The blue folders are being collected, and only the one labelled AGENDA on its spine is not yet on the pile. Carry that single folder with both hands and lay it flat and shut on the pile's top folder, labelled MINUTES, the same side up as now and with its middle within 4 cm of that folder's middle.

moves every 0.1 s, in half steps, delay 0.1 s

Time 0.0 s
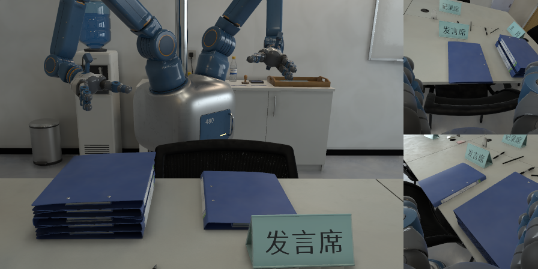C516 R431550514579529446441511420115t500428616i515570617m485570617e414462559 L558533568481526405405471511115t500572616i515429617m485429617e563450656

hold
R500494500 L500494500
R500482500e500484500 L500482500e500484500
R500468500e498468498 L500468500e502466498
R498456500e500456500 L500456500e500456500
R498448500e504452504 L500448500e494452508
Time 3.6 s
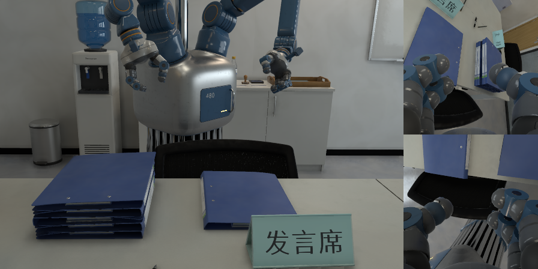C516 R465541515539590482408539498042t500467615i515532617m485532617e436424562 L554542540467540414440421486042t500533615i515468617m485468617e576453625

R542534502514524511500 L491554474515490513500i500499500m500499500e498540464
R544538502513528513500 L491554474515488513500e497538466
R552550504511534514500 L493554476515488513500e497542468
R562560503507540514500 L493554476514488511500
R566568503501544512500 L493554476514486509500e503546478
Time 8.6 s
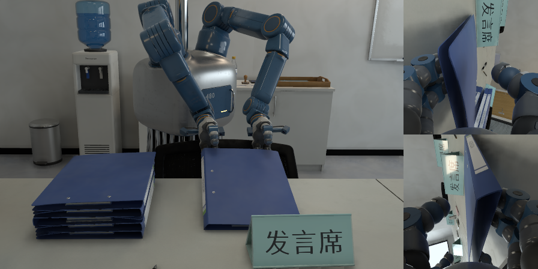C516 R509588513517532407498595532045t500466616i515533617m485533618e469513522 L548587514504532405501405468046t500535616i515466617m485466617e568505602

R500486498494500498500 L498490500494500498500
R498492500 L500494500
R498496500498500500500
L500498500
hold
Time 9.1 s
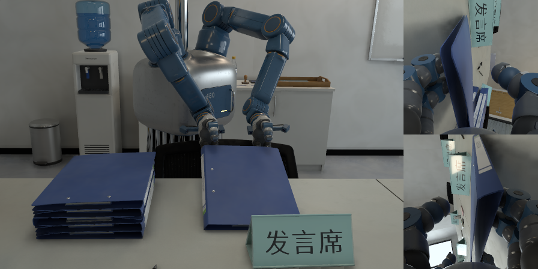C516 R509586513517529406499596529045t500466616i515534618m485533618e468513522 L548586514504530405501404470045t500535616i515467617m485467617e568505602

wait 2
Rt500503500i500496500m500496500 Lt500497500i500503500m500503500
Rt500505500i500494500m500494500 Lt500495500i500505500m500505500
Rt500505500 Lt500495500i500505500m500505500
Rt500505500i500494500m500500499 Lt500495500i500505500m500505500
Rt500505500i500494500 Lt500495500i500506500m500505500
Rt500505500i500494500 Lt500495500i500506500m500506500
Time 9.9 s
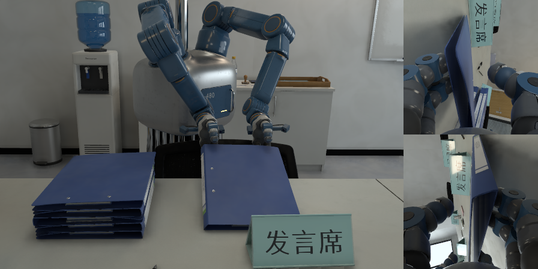C516 R509586513517529406499596529035t500471616i515528618m485529617e468513522 L548586514504530405501404470035t500529616i515471618m485471618e568505602

Rt500506500i500499499 Lt500495500i500506500m500506500
Rt500506500i500501499 Lt500495500i500506500m500506500
Rt500506499 Lt500495500i500501500m500506500
Rt500506500 Lt500495500i500500499m500501499
Rt500505500 Lt500495500
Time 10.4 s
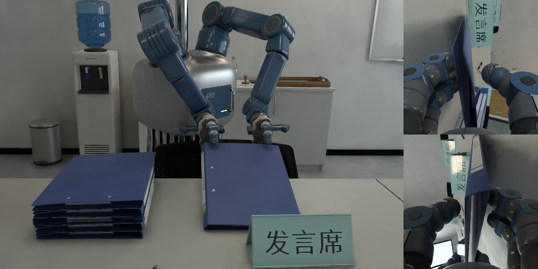C516 R509586513517529406499596529027t500479616i515526617m485531617e468513522 L548586514504530405501404470022t500522616i515477618m485478618e568505602

Rt500505500 Lt500495500m500499499
Rt500505500 Lt500495500
Rt500505500 Lt500494500
Rt500505500 Lt500494500
Rt500506499 Lt500494500
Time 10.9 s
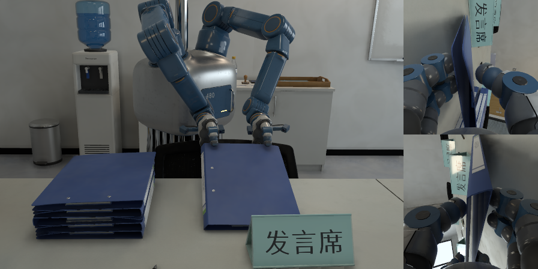C516 R509586513517529406499596529021t500486616i515527617m485531617e468513522 L548586514504530405501404470017t500515616i515476617m485476618e568505602

Rt500504499 Lt500494500
Rt500508494i500492497m500494498 Lt500497498i500502499m500503499
Rt500515488i500484493m500486495 Lt500491493i500509497m500510496
Rt500519482i500479489m500481492 Lt500485485i500516492m500517491
Rt500518484m500485494 Lt500481482i500519490m500520489
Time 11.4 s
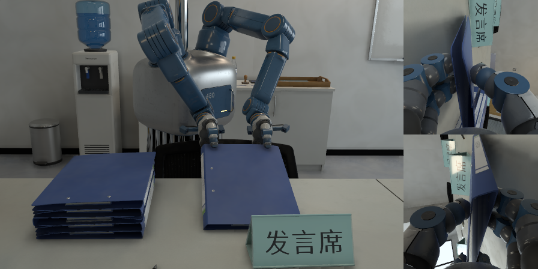C516 R509586513517529406499596529013t500491614i515527617m485526616e468513522 L548586514504530405501405470010t500509615i515477617m485477617e568505602

Ri500479490 L500498500498500500500
Lt500482485
hold
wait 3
L500496502
R500498502
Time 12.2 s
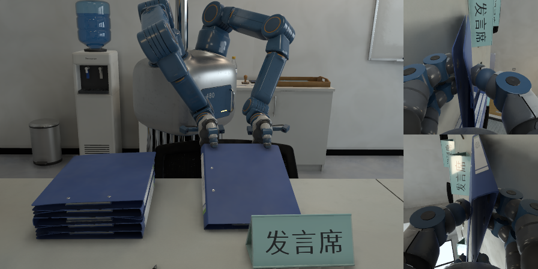C516 R509586513517529406499595530013t500491614i515526617m484526615e468513522 L548586514504529404501404471008t500509614i515479616m485478617e568505602

hold
hold
hold
R498490500498500500500 L498490500
R498480498t500517486 L498480498498500500500
R498468496496500498500 L498466496496500500500
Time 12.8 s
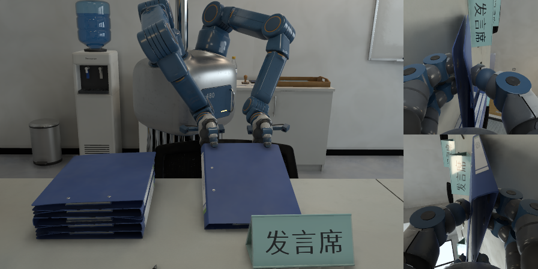C516 R509585513517529406499596529013t500491614i515526617m484526615e468511522 L548585514504529404501404471008t500509614i515479616m485478617e568504602

R496454494494500498500 L496454494496500500500
R488438495 L488438495496500500500e502450498
R480426493496502498500 L480424493496500500500e500442494
R468420491 L468420491496500500500
R456422490 L456422490e486442493
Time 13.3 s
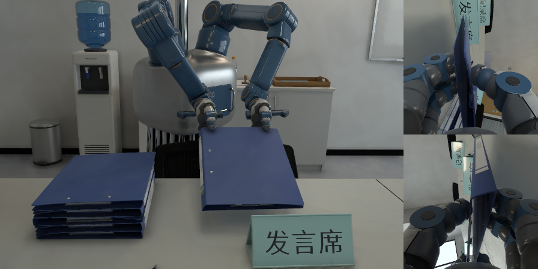C516 R505569511517526405501596527013t500490614i515526617m485525615e462497520 L545569512504527404501404473008t500509614i515479616m485478616e569490602

R445428482 L445426482e471442485
R435436475 L435436475e461454480
R426450463e423424517 L426450463e449472472
R420466455496500500500e411438524 L420466455498500500500e441486466
R414482454e407454528 L416482454
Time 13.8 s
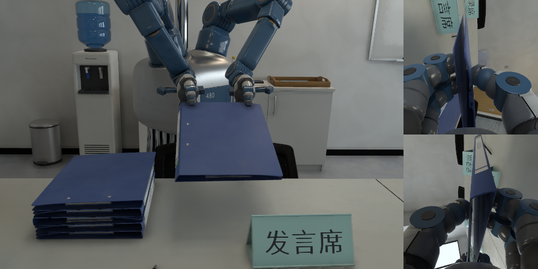C516 R488552503517526405501596527013t500490614i515525617m485525615e442475523 L527552504504526404501403474008t500509614i515479616m485478616e557480595

R412496456496498500500e411472532 L412494456496500500500
R406506466494500500500 L406506466494500500500
R403512478492500500500 L403512478492500500500
R401518490492500500500e423514531 L402516492492500500500
R400520502490500500500 L400520504490500498500
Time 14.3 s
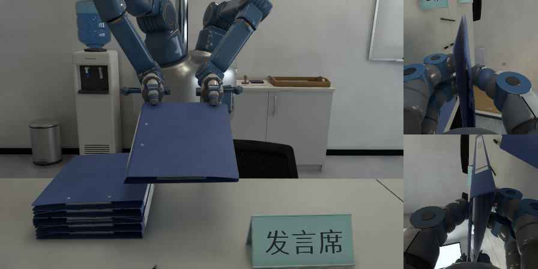C516 R463553493517522404501598522013t500490614i515525617m485525615e421472531 L502553494504522403501402478008t500509614i515479616m485478616e537488586

R399522516490500500500e426526537 L399522516490500498500
R403522524490498500500e426530543 L403522526490500500500
R405522534490500500500e434530543 L407522536490500500500
R410524544490500500500e430530551 L410522544490500500500
R418526548492500500500e438532551 L418524548492500500500
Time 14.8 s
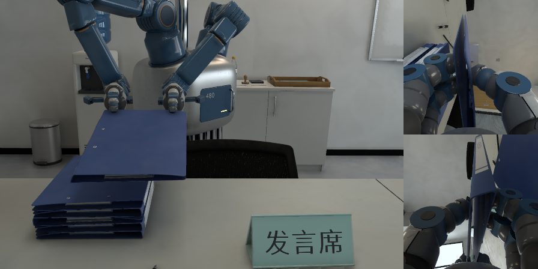C516 R436559499518514403501599514013t500490614i515525617m485525615e401480543 L475559500504514401500401486008t500509614i515479616m485478616e518499584

R428526547494500500500t500517486i500480489m500486493 L428526547494500500500t500483485m500519489
R444530542e465532533 L444530542
R457532534496500500500e460532542 L457532534496500500500
R471536523496500502500e467538535 L471536525
R483538517e485540517 L483538517
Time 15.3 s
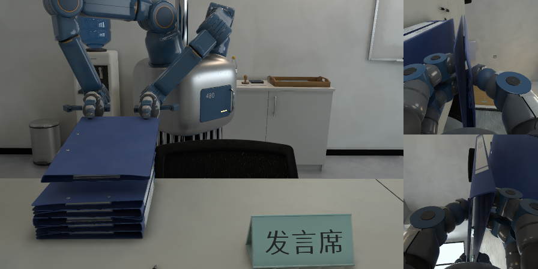C516 R419568510518510402501599511013t500490614i515525616m485525615e390489554 L458568511504510401500401490008t500510614i515479616m485478616e506509586

R492536510 L492536510e484526509
R500530506500500502500 L500530506e488518508
R500520504 L500520504
R500514504 L500514504
R500506502 L500506502
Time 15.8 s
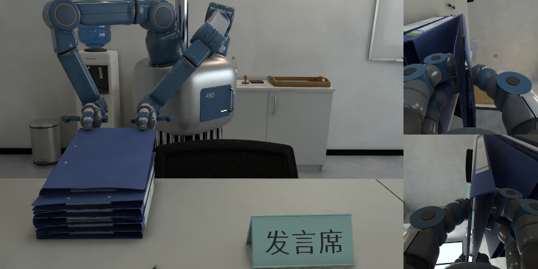C516 R417576512518510402500599510013t500490614i515525616m484525615e389496554 L457576514504510401500400490008t500510614i515479616m485479616e503514587

L500502500500500500500
hold
hold
R500510498512500503500t500513491i500484493m500490496 L500506498514500499500t500486490i500513493m500514493
R502520496526498507500t500505497i500494498m500496499 L500512496526500501500t500495497i500505498m500505498
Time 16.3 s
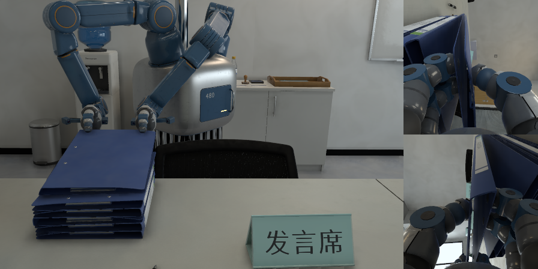C516 R417578512518514403499599514013t500490614i515526617m484525615e390496554 L457577513504514401500401486008t500510614i515479616m485478616e504513587

R504518496530498507500t500499500i500500499m500500499 L502514494530500501500t500501500i500499500m500500499
R504514494530500507500t500498500i500500499m500501499 L500512494530500501500t500502500m500500499
R504514490530500507500t500497500i500500499m500501499 L500512492530500501500t500503500i500499499m500500499
R502514490528500507500t500497500i500501499m500501500 L500514490528500501500t500503500i500499499m500499499
R502516494522500505500t500492500i500504499m500505500 L500514492522500501500t500508501i500495500m500495500
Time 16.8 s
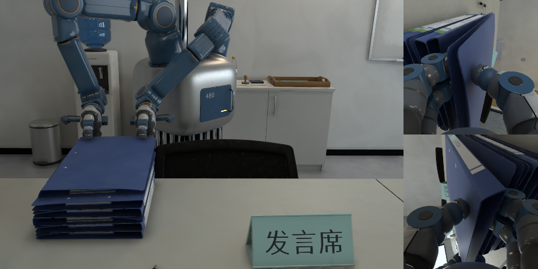C516 R418582510516541410493591540019t500487614i515529617m485528616e394484549 L457581511504541409501409459014t500512614i516476616m485475617e508508585

R502516498514500503500t500479500i500512500m500514501 L500516498514500501500t500521501i499487500m499488500
R500512506t500474500i500520500m500520501 L500514508t500526501i499479500m499480500
R499508518t500475501i500526499m500520502 L499508518t500524500i499473498m499474498
R499504532i500523498m500513501 L499500528t500517500i500482500m500474497
R500498538i500510499m500505500 L499492534i500492500m500488499
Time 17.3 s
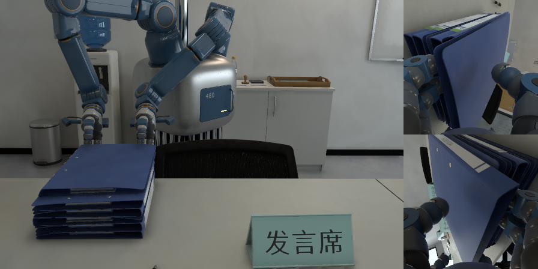C516 R418585513516547413491588546068t500460616i515552617m484548618e395485548 L457584514504546412502411454065t500539616i515452616m485451617e509508585

R499486528i500497500m500500499 L501482526i500501501m500501501
R499476512i500491501m500497500 L501474512i500504500m500508501
R500474498i500490501m500496500 L500476498i500505500m500509501
R502480492i500492501m500496500 L500482492i500505500m500508500
R501488484i500494500m500496500 L499486484
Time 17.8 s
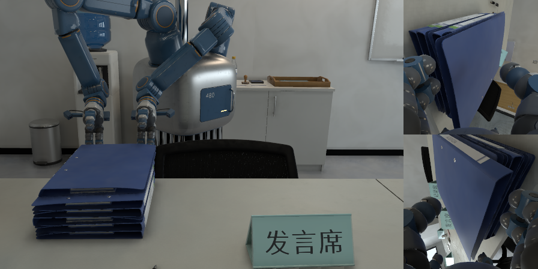C516 R418580516516547413491588546068t500456616i515547617m484546617e394480550 L457578517504546412502411454067t500544616i515455617m485454617e511504584

R501494476i500496500 L501494476m500503500
R499498472 L501500472
R499500474 L501500474
R501500482 L499500484
L500500492
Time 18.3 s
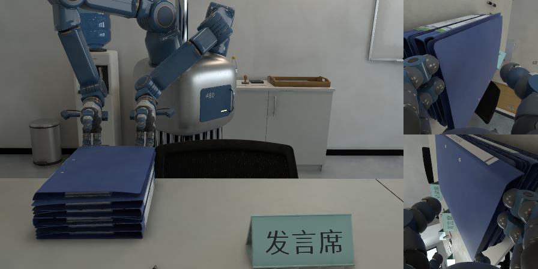C516 R418580510516547413491588546065t500456616i515543617m484544617e396478548 L457578511504546412502411454065t500544616i515457617m485457617e510505585

R500500498
L500498500
hold
hold
R496494510502500500500 L503494512502500500500
R493486522506500500500 L507486524506500500500e514474495
